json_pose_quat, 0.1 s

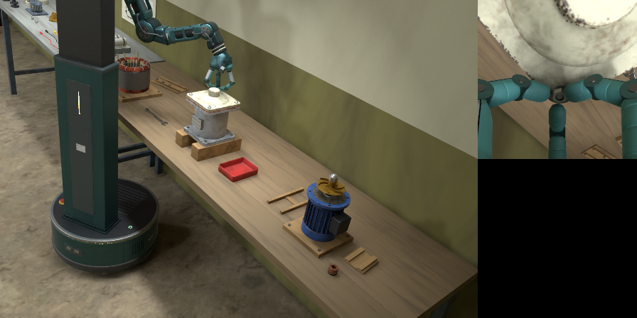R 102 -485 226, -1 0 -100, 7 100 0, 18, tips 0 -18 137, 15 9 136, -14 8 136. Base. Camera -1611 -1150 986, 82 25 -51, 37 -92 13
{"arm": {"position": [0.102, -0.485, 0.226], "rotation": [0.004, -0.033, -0.999, 0.002], "gripper": 0.018, "thumb": [0.000, -0.018, 0.137], "index": [0.015, 0.009, 0.136], "middle": [-0.014, 0.008, 0.136]}, "base": [0.000, 0.000, 0.000]}

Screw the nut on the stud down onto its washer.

{"arm": {"position": [0.102, -0.485, 0.225], "rotation": [0.004, -0.095, -0.995, -0.001], "gripper": 0.012, "thumb": [0.000, -0.013, 0.137], "index": [0.016, 0.009, 0.137], "middle": [-0.010, 0.006, 0.137]}}
